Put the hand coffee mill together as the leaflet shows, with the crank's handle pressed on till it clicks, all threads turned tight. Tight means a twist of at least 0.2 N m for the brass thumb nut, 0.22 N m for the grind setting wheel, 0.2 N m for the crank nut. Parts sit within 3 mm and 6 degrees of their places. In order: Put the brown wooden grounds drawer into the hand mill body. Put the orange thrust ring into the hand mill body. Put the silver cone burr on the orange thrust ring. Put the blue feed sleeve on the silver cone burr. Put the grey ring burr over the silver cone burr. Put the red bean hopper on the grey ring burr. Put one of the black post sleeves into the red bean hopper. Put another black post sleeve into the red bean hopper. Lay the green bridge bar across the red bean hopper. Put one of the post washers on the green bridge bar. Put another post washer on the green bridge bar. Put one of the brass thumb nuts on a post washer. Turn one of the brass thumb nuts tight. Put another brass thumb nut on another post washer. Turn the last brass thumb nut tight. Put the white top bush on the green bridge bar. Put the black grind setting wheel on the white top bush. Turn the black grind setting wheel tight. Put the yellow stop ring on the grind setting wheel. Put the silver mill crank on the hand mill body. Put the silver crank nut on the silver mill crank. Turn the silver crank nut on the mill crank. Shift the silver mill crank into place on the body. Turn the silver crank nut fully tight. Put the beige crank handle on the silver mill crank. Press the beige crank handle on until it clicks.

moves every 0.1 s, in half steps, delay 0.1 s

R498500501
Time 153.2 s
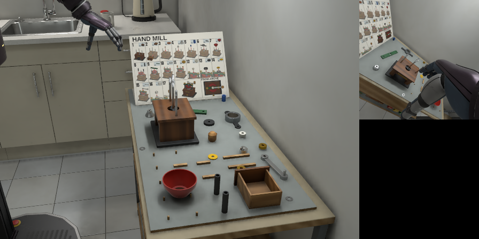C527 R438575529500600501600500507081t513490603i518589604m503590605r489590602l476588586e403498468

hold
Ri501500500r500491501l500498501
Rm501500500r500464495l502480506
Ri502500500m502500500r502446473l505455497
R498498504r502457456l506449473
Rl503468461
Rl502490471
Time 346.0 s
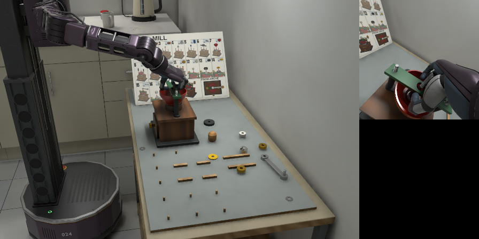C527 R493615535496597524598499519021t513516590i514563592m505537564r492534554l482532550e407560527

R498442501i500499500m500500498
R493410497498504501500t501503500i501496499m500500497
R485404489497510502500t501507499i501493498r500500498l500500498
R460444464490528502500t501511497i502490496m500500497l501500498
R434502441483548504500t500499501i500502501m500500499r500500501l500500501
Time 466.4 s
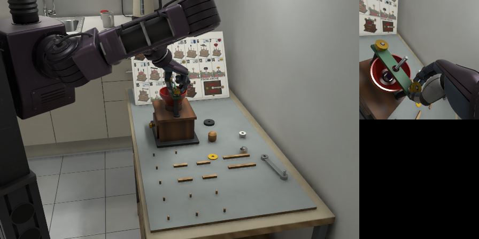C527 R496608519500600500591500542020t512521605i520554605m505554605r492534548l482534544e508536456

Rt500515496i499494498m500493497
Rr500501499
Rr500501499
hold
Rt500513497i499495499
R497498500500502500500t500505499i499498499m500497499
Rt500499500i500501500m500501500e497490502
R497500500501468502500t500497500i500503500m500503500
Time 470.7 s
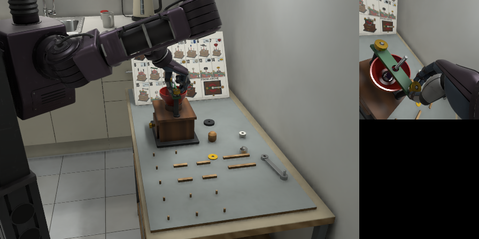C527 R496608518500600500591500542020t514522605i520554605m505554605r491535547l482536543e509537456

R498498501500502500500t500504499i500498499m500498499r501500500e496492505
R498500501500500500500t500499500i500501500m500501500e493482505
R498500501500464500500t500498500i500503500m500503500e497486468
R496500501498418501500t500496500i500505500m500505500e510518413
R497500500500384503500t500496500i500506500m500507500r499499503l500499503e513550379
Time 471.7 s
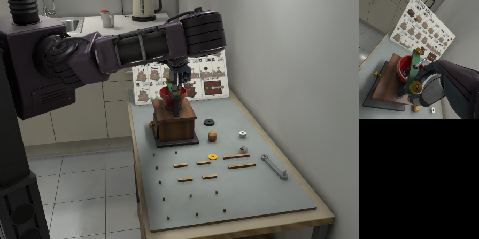C527 R495608518500600499504501600033t513516605i520561605m506562605r491533554l482533548e509541435

R498498501501418502500l500500502e510548493
R497500500501416502500e514568500
R497500500501404502500e515562521
R496500501501390502500t500503500i500497500m500498500
R494498502501380502500t500506500i500494500m500495500
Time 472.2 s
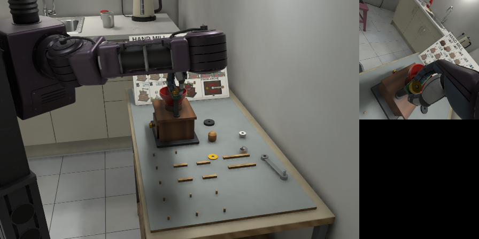C527 R496608518500600499443501582032t513516605i520561605m506562605r491533555l482533550e511551436

R494498502503380500500r500500501
R496498501503410500500t499506500i500494500m500495500e504506568
R496498501500450500500t499500500i500494500m500495500
R497498500499514498500i500499500m500495500
R497500500499572498500m500495500e497488443
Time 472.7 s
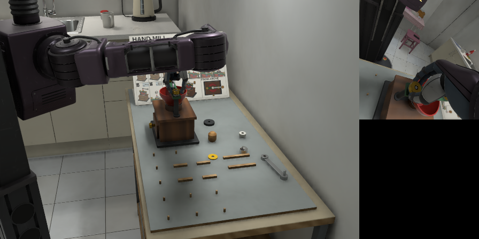C527 R495608519499600500403499526023t513519605i521554606m506555605r491533556l482533550e512555451

R499500498499610498500t500504499i499498499m500499500
R499500498499622498500t501511498i499493499m499496498r500501499l500500499
R500500500500616497500t502516496i499491498m499492496r500500497l500500498e486470434
R500500500502604499500t503518495i498489497m499489495l501500498
R500500500502594499500l501500498e488460472
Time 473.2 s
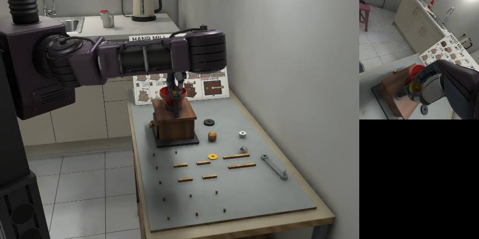C527 R495608518500600499464501593019t512522605i521553606m505554605r492533553l482533548e510549434

R500500500500590500500r500500498l501500498
R498500501500590500500i498489496r500500498
R498500501502594499500r500500498l500500498
R500500500500604497500
R500498500500616497500r500500498l500500498e510492571
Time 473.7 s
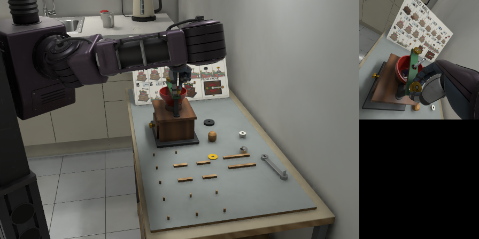C527 R495608519500600500530501595019t513522605i520553606m505554605r492533551l482533546e510546434

R497498500499622498500e503464603
R497498500502614499500e486432617
R499498498500576497500t501517495m500491496r500501498l500501499e482438586
R499496498500536497500
hold
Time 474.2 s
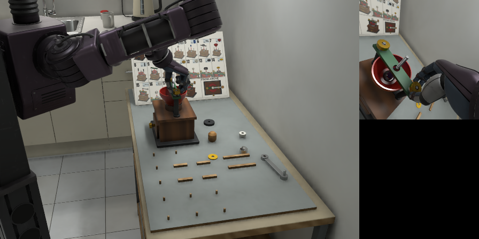C527 R496608519500600500590500544019t513522605i520553605m505553605r492534549l482534544e509537455

R499498498
hold
Rt500509498i499495499m500496498
R497498500500504500500t499500500i500500501m500500501e496488505
R497498500500480500500t500498500i500502500m500502500e497490482
R498500501498436501500t500496500i500504500m500504500
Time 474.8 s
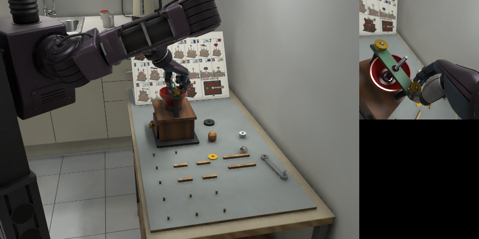C527 R496608519500600500591500541021t513521605i520554606m505554606r492534548l482534544e508536457

R496500501500394503500t500494500i500508499m500507499r500500502l500500501e513542389
R496500498500378503500t500496499m500507499r500499502l500500503e512564377
R497500500501382502500t500499500m500504500r500500504l500499502
R498500501502396499500t500502500i500501500r500500503l501498503
R496498505503408500500l501499503
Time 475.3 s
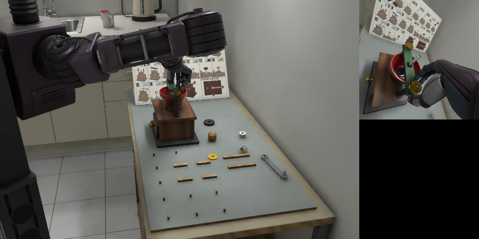C527 R496608518499600498538502593034t513515604i520562605m505562605r492533550l482534546e510543437

R497498502503414500500r500500502l501499502e499512481
R500498503503414500500l500500502e507540495
R498498501500414500500r500500502e512562504
R496498501500402500500e514564524
R494498499501390502500t500502500i500498500m500499500r500500502
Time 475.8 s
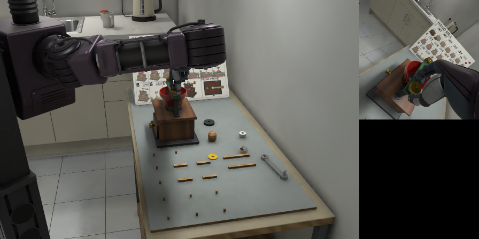C527 R496608519500600499460501592032t513517605i520562605m505562605r492533554l482532549e511552435

R494498502501380502500t500505500i500494500m500495500
R494498502501378502500t500505500e509516586
R494500502501404502500t499505500i500494500m500495500e504498575
R497500502501446502500t499500500i500494500m500495500
R498498501502508499500i500494500m500495500
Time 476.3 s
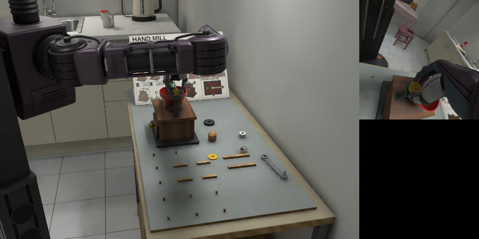C527 R495608518499600500404499528024t514520605i520555606m505556605r492533556l482532550e512556451

R497500500499568496500i499499500m500495500
R499500498498608497500i499500499m500495500
R499500498499620498500t501508499i499495499m500498499e489478418
R500500500500616500500t502514497i499491498m500495497r500500498l500501499
R500500500502606499500t503518495i498488497m500491495l501500498
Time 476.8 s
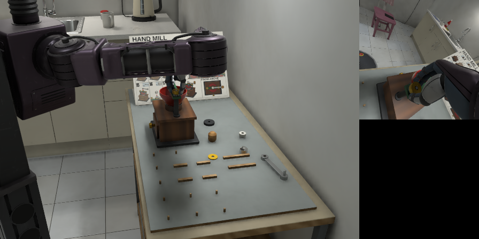C527 R495608519500600499432501574022t512520605i520554606m505554607r492533556l482532550e512554439

R500500500502598499500m500490495r500500497l501500498
R497500500502596499500l501500498e495494479
R497500500500598500500r500500498l500500498
R497500500500604497500r500500498l500500498
R499498498500614497500
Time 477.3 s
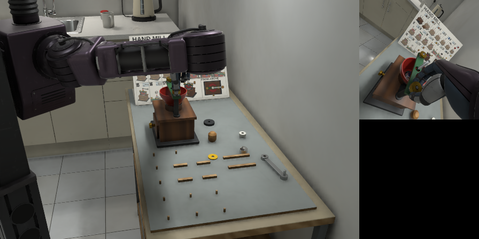C527 R495608519499600499509501600019t512522604i520553606m505554605r492533552l483533547e510550432

R497498500500620497500i498488496r500500498l500500498e508476585
R497498500502622499500e497438614
R497498500500604497500r500500498l500501498e485418615
R499496498499564496500
hold
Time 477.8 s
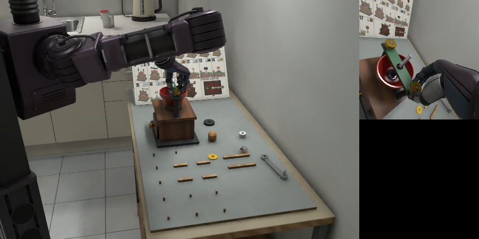C527 R496608519499600500585501552019t512521605i520553606m505554605r492533550l482533544e510542452

R499498498499506498500i498489496r500501499l500501499
hold
hold
R497498500500502500500t502515496i498491497m499493497e495486503
R497498500500498500500t501506499i499496499m500497499e494482502
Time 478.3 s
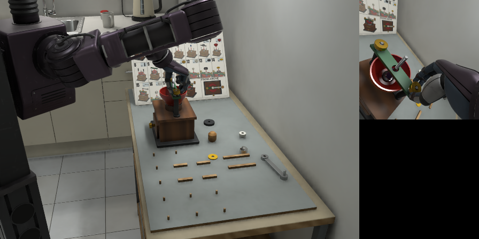C527 R496608519500600500591500542019t513521605i520552606m505553605r492534548l482535543e509539456

R497498500500460500500t500499500i500501500m500501500e497486463
R496498501500412500500t500497500i500503500m501503500e506516413
R494500499501382502500t500496500i500505500m500505500e508542382
R496500498500378500500t500494500i500510500m500507500r500500503l500499502
R496500501500390500500t500498500i500508499m500506500r500499503l500499504
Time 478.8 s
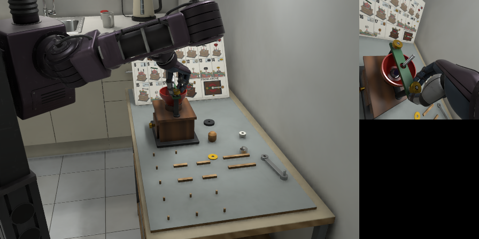C527 R496608519499600499563501577026t513518605i520556606m505556605r492534548l482535543e510540444

R497498502503404500500t500501500i500504499r500499503
R498498504501416502500i499500500m500501500r499500504
R500498503503418500500l500500501e502522489
R498498504502416499500i500499500r500501503l500500501e510550498
R496500501500414500500i500499500r500500502l500500501e515570507
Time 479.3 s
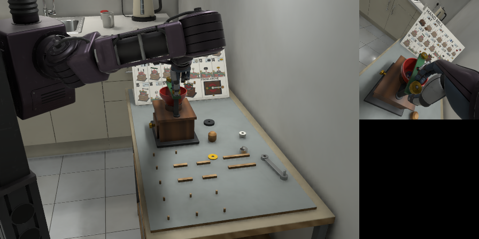C527 R495608519500600499489501599033t513517605i520563606m505562605r492533553l482534547e509542434

R496498501500402500500t499500500l500500501
R496500501501386502500t499505500i500495500m500495500r500500501l501499503
R494498502501376502500t500506500i500494500
R494498502501382502500i500494500m500495500
R496498501501416502500t500501500i500494500m500495500
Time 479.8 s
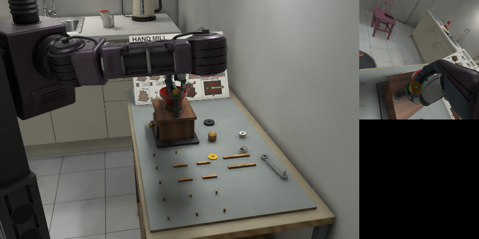C527 R496608518500600500419500559026t513520605i520558605m505558605r492534556l482533550e512555443

Ri500494500m500495500e500496532
R497500500499526498500i500496500m500495500
R497500500498582497500t499505499m500499499e496482435
R499500498499616498500t499512497i499495498m500497498r500500499l500500499
R500500500500620497500t502518495i499493497m500494497r500500497l500500498
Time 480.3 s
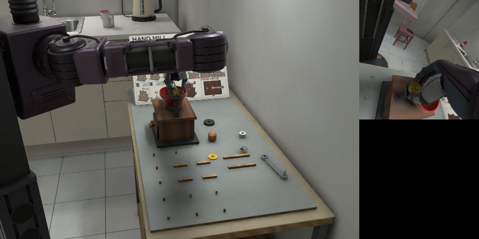C527 R495608519500600499412500547022t513519605i520553606m505554606r492534556l483533550e512555446

R500500500502612499500t504519495i498491497m499491497e486470441
R498498501502602499500i498490497l501500498
R498498501502592499500r500500498l501500498
R498500501500590500500t503516495r500500498e494476492
R497500500500590500500r500500498l500500498
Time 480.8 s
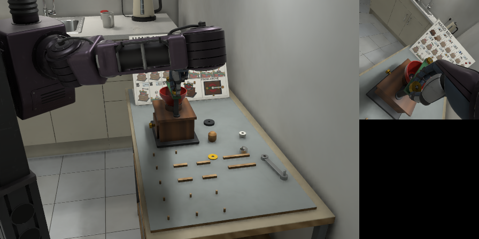C527 R495608519500600499480501598019t513522605i520554606m505554605r492534553l483533547e510548433

R498500501500594500500
R498498501500608500500r500500498l500500498
R498498501502620499500e509488579
R498498501500624497500e499454610
R498498501500610497500t503516495i498489496r500501498l500501499e485432618
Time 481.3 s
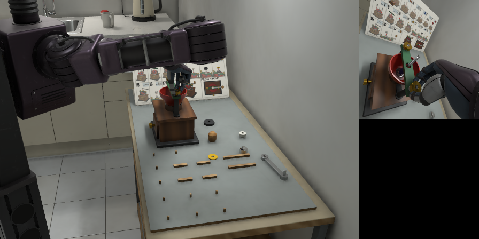C527 R496608519499600500559501581019t513522604i520554606m504554605r492533550l483533545e511546441

R498498501498568497500
hold
R499498498
R499498498500502500500t505517496i499491498m501493497r499501499l500501499
Rt503513497i499493498m501495498
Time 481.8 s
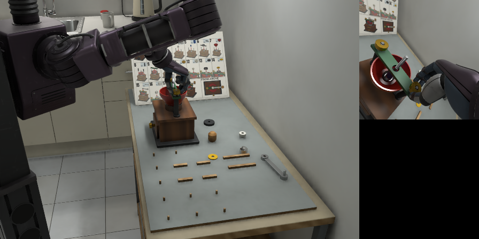C527 R496608519500600500590500543019t513521604i520553605m504553605r492534548l482534544e509537456

hold
Rt502512497m500496498
R497498502500502500500t501505499i499497499m500498499e496488505
Rt500499500i500501500m499500500e495484506
R497498502498472501500t500498500i500503500m500502500
R496500501498426501500t500496500i500504500m500504500
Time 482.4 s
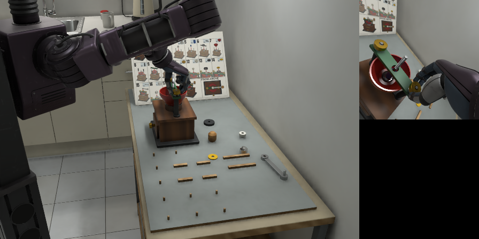C527 R496608519500600501591500541022t514520605i520554606m505554605r491535547l482535543e508536457

R497500500498388501500t500494500i500508500m500508500r500499502l500500501e512546384
R496500498501376502500t499496500i500506500r500499505l500499505e509562379
R499500498501382502500t499500500m500504500l500499504
R498500501503396500500l500499502
R497498502503408500500r500500502l501499502
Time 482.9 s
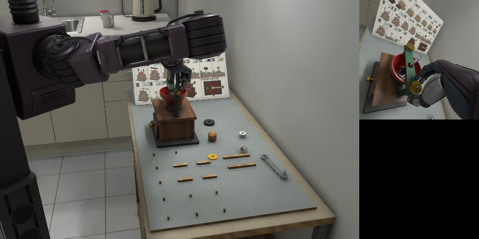C527 R495608518499600499534502594035t513515605i520562606m505562606r491534551l482534547e510544437

R498498504503414500500i500499500l501499502e499510488
R500498503502416499500r500500502e507536495
R497498502500414500500r500500502l500500501e512558511
R494500499500402500500l500500501
R494500499501388502500t500504500i500495500m500496500
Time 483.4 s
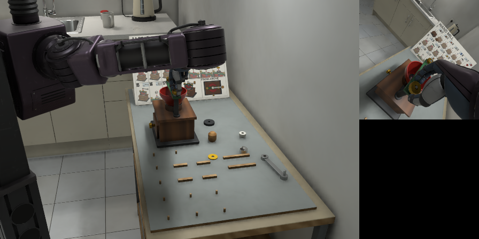C527 R496608519500600499464501593033t513516605i520561606m505562606r491534554l482533549e510549434

R494498502501378502500t500506500i500494500m500494500r500500501
R494498502501380502500i500494500e508516589
R497498502501412502500t500505500i500494500m500494500
R497498502500456500500t499500500i500494500m500494500
R497500500499522498500t499501499i500498499m500494499e499486484
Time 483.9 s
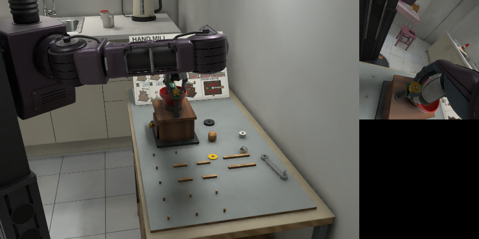C527 R495608519499600500405499530023t514520605i520555606m505556606r491534556l482533550e513556450

R497500500500578497500t499505499i499496499m500499499
R500500497500614497500t500513497i499494498m500498498r500500499
R500500497499620498500t502519495i498491497m500494497r500500497l501500498
R500500500500614500500t504520495i498489497m500491497e487472439
R498500501502602499500t504518495m499490496
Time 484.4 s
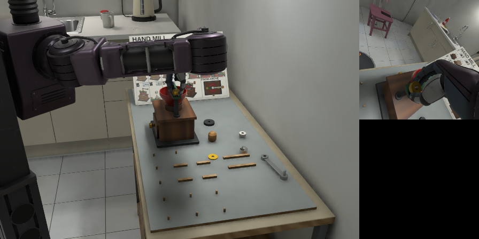C527 R496608518501600499435501576020t511522604i521554606m505555605r491534554l482532549e512553438

R497500500502594499500t505518495r500500498l501500498e488462476
R497500500500590500500r500500498
R497500500500590500500i498488496r500500498l500500498
R497500500500592500500
R497500500500606497500r500500498l500500498
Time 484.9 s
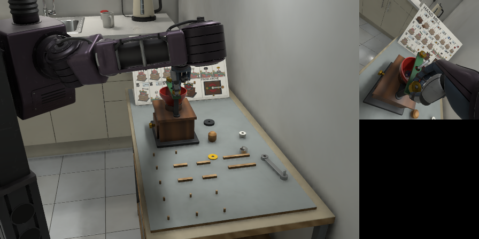C527 R496608519499600499508501600019t512522605i521554606m504554605r492534551l483533546e510546433

R497498500500616497500e508486575
R496498501500622497500e499458610
R496498501500612497500t505518495m500492497r500501498l500501499e486432620
R496498501499572496500
Re490470538
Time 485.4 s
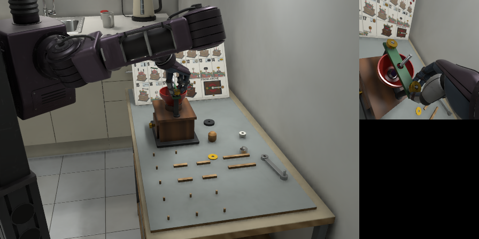C527 R496608518499600500584501554019t512522605i521554606m504553605r492534549l482533544e510540451

R498498501
hold
Rt504518495m500493497r500501499
R498498501500502500500t502509498i499495499m500497499
R498498501500504500500t499500500i500501500m500501500r500499500e496490505
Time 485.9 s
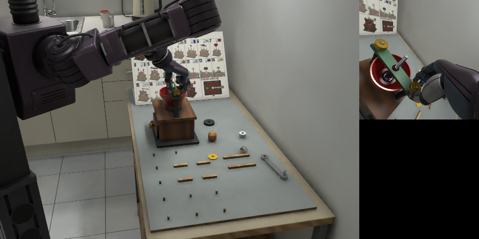C527 R496608518500600500591500542019t514521605i521553606m504553605r492535548l482534544e508536457

R498500501500476500500t500498500i500502500m500502500r500499500e498492480
R497500502498430501500t500496500i500504500m500504500
R496500501500392503500t501495500i500509500m500507500r500500502l500500501e513546386
R496500498501376502500i499507500r500501504l500499503e510566378
R498500497502382499500t500500499m501504500r500500504
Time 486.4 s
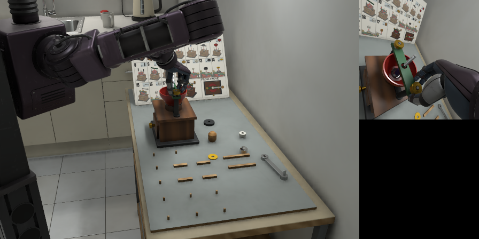C527 R495608519499600499561501579031t513516605i521560606m504559605r492534549l482533544e509538447

R497500500502396499500i499500500l500500504
R498498504500408500500r500500502
R498498504501414502500i500499499r500500502e499510488
R500498503501416502500l500500501e507538495
R498498501501416502500r500500502l500500501e512560504
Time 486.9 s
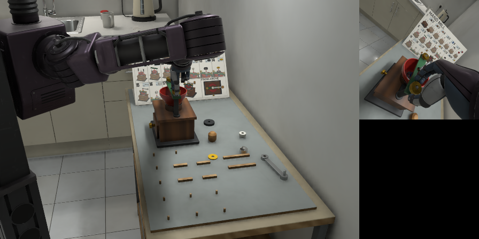C527 R495608519500600499485501599032t513517604i520561605m505562605r492534553l482533549e509543434

R497498500501404502500
R494500499501388502500t499501501i500498501m500497500r500500502l501500501
R494500502503378500500t499504501i500496501m500495500
R494498502503378500500i500495500m500495500
R496498501501410502500t500506500i500493500m500495500
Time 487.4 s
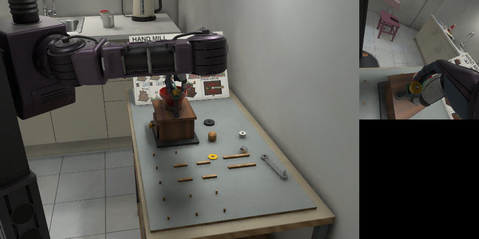C527 R496608518500600500415500553027t512519605i520559606m505558605r492534556l482533550e512554442

R496498501500450500500t500506500i500493500m500495500
R497500500499516498500t500501500i500494500m500495500e499492488
R497500500499574498500i500499499
R499500498499610498500t500509498i499495499m500498499r500500499
R500500500500620497500t502516496i498493498m500495498r500500497l500500498e488476413
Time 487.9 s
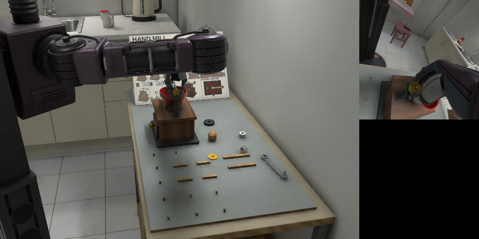C527 R495608519500600499420501560021t512520605i521554606m505554606r492534556l482533550e512555442

R500500500500616497500t503521494i498490497m500492496
R498500501502606499500t503518494i498489496
R497500500501596502500m499491496r500500498l500500498
R497500500500594500500r500500498e497506485
R497500500500598500500t504518495r500500498l501500498
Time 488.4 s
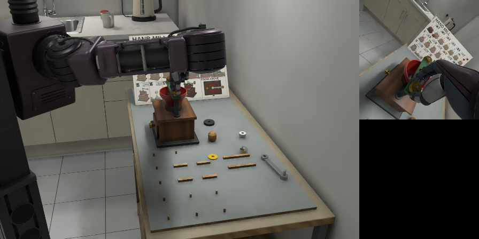C527 R495608518500600499487501599019t512522604i521554606m505554605r492534552l482533547e510550433

R498500501502606499500r500500498l501501498
R498498501502616499500
R498498501500622497500r499500498l500500498e508470589
R498498501499622498500e497432619
R498498501498600497500r500501498l500500498e486412612
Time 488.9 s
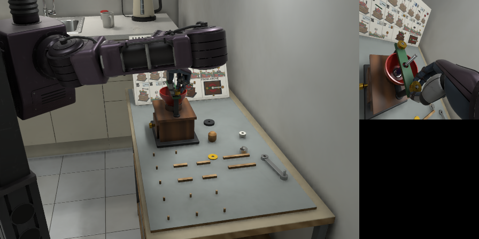C527 R496608519499600500577501564019t512522605i521554606m505554605r492534549l482534544e511546447

R500498500498560497500e484436572
R499498498
hold
Rr499501499l500501500
R498498501500500500500t503515496i498491498m500494498
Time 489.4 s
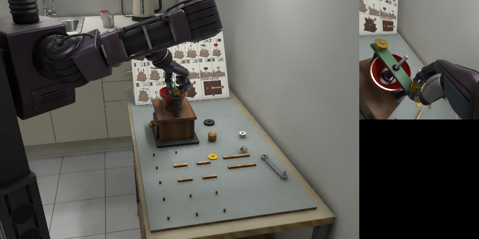C527 R496608518500600500591500542019t513522605i521553606m505553605r492535548l482534543e509539456

R498498501500504500500t501506499i499497499m500498499r500500499
R498498501500500500500t500499500i500501500m500501500r501499501l500499500e495486503
R498500501500464500500t500497500i500503500m500503500e497484468
R496500501500416500500t500496500i500505500m500505500
R494500499500384500500t500495500i500508500m500508500r500500502l500500501e510544381
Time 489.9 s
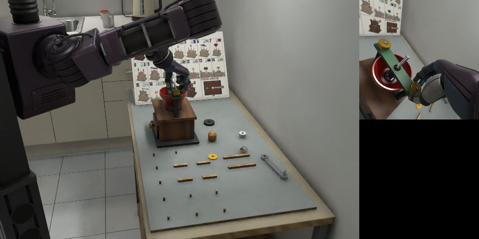C527 R496608519500600500584500554024t513519605i521556606m505556605r492535548l482534543e509537455

R496500498500376500500t500498500i500506500m500505500r499499505l500499504
R497500500501388502500i500503500
R497498502501400502500t500501500
R496496505501412502500m501500500r500500502l500501503e497506475
R498498504502416499500r500500502l501500503e504526488
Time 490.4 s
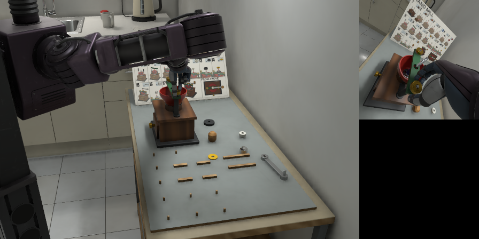C527 R495609518500600499509501600033t513516605i521562606m505561605r492534553l482533547e509542435

R500500503502416499500l501500501e509548496
R498500501501414502500r500500501l500500501e513562508
R496498501501400502500r500500501l500500501
R494498499501386502500t500506500i499493500m500495500
R494498502501378502500t500507500
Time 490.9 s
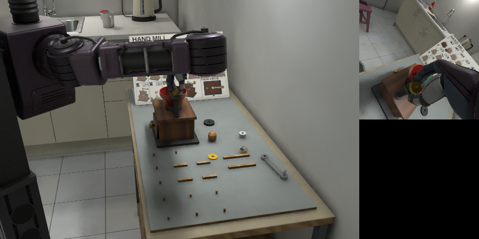C527 R496608518500600499440501580032t513517605i521562606m506561605r492534555l482533550e511552436

R494498502501384502500t500507500i500493500m500495500
R496498501501418502500t500501499i500493499m500495500
Rt499501499i500493499m500495500e500494532
R497500500500526497500i500498499m500494500
R498500501499582496500t499509498i499497499m500498499
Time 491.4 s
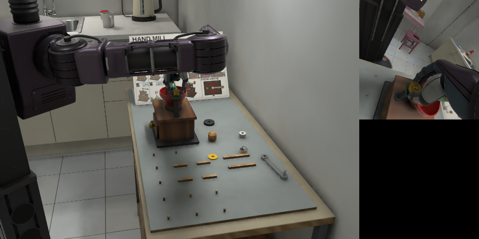C527 R495608519499600500404499527022t514519605i520553606m506554606r492534555l482533550e513557451

R500500500499614498500t500516496i499494498m499497497r500500498l500500498e492484415
R500500500499622498500t502521494i498491497m499494496l501500498
R500500500500612500500t503519495m499492497r500500497
R498498501502600499500t503517496i498490497m500492497l501500498e488470458
R498500501500592500500r500500498
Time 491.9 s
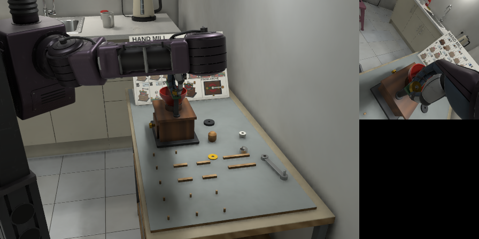C527 R495609518500600499459501591019t512522604i520554606m505555605r492534553l483533548e511552435

R498500501500592500500t503517495r500500498l500500498e494472495
R498500501500592500500
R498500501500598500500r500500498l500500498
R500500500500610500500
R500498500500620497500t504517495i498489497r500500498l500501498e508488585
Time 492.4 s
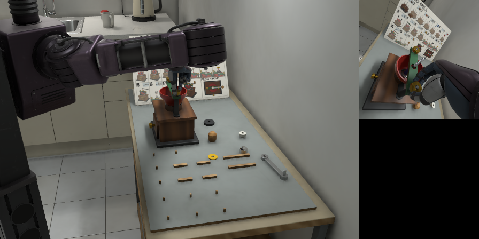C527 R495608518499600499535501594019t512522605i521554606m505555605r492533550l482533545e510547434

R498500501500622497500e498454613
R498498501500606497500e487434614
R500498500499564498500r500501499l500501499
hold
hold
